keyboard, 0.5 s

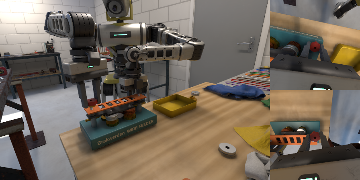R -138 172 415, 0 100 0, -70 0 -71, 32. L -13 267 604, 0 100 0, 84 0 55, 32. Base. Camera 327, -1 32 95, 100 5 0

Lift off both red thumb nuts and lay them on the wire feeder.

R> d1 f65 s3 e10 x30 L> x32
